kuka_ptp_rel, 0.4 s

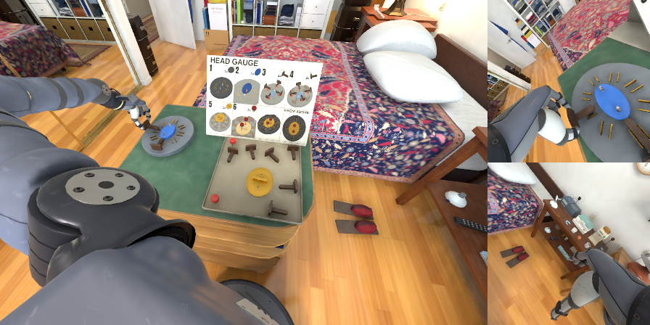R joints 113 43 -93 108 -107 103 -84, 540 -211 294, -1 0 -100, 80 -60 0, 96, tips 15 -12 123, 21 106 124, 4 106 125, -13 107 122, -28 104 102. L joints 55 106 -87 76 116 -27 -11, 326 760 59, 0 -1 -100, -87 -49 1, 23, tips 15 -21 124, 15 -73 125, 6 -45 63, -10 -42 56, -22 -41 51. Torso joints 596. Base. Camera 109 50 553, 49 41 -77, 64 -77 0

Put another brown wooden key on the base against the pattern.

R: PTP_REL {A1 -0.01, A2 -0.04, A3 -0.01, A4 -0.05, A5 -0.01, A6 -0.01, A7 -0.01}
L: PTP_REL {A1 -0.08, A2 -0.11, A3 -0.15, A4 0.03, A5 -0.01, A6 0.25, A7 0.09}
L: GRIP(8.0)
